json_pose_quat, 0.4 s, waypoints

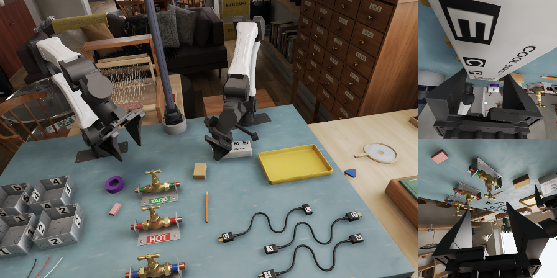R 292 -151 944, 44 42 -79, -73 68 -4, 75. L 225 128 799, -7 -60 -79, 98 -20 7, 75. Camera 906 -16 1432, -76 13 -63, 23 97 -8
{"right": {"position": [0.292, -0.151, 0.944], "rotation": [0.301, -0.383, 0.866, 0.109], "gripper": 0.075}, "left": {"position": [0.225, 0.128, 0.799], "rotation": [0.227, 0.740, 0.592, -0.226], "gripper": 0.075}}

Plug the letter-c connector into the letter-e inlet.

{"right": {"rotation": [0.301, -0.384, 0.866, 0.109]}, "left": {"position": [0.225, 0.129, 0.821], "rotation": [0.225, 0.739, 0.593, -0.227]}}
